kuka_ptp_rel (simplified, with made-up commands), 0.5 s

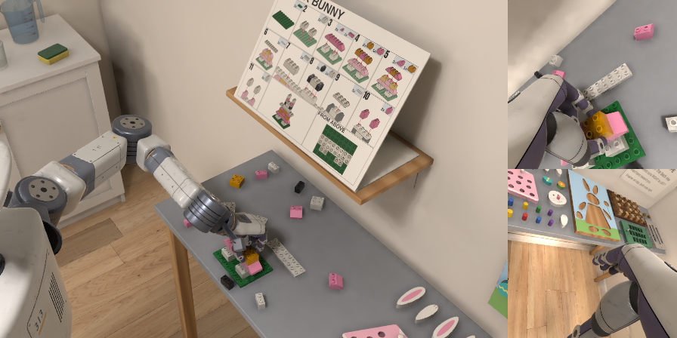R joints 68 62 -42 135 -112 102 -120, 442 -239 1027, 0 0 -100, 100 0 0, 96, tips 15 -12 123, 21 106 124, 4 106 125, -13 107 122, -28 104 102. L joints 61 64 -70 126 40 -92 89, 494 297 862, 0 -1 -100, -86 -52 0, 16, tips 14 -24 124, 15 -65 125, 6 -45 63, -11 -43 56, -22 -42 51. Torso joints 623. Base. Camera 449 -612 1944, 4 75 -66, 100 -6 0

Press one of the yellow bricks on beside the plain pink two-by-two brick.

R: PTP_REL {A1 -0.09, A2 0.40, A3 0.25, A4 0.36, A5 0.24, A6 -0.14, A7 0.10}
L: PTP_REL {A1 1.28, A2 0.43, A3 1.15, A4 1.06, A5 1.75, A6 -1.44, A7 -0.75}
L: GRIP(21.2)
L: SET_thumb({thumb_x -2.0, thumb_y 27.5, thumb_z 6.8})
L: SET_index({index_x -3.4, index_y -27.0, index_z 8.2})
